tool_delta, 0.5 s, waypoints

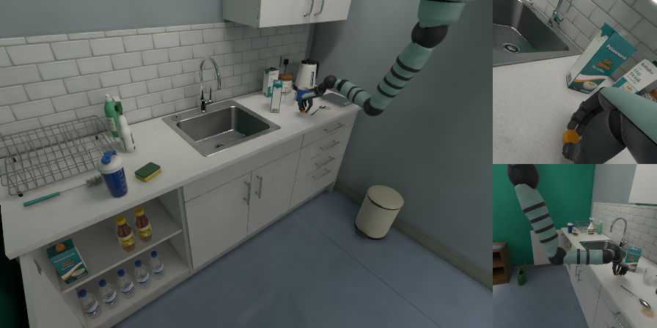R 398 691 1539, -1 100 1, -81 -1 59, 19, tips 15 31 124, 22 64 125, 5 65 125, -12 59 122, -31 60 109. Base. Camera 1654, 3 59 81, 100 -5 0

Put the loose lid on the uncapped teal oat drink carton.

R499567390482489501485t503524491i499485495m500491496r499501500l500500500
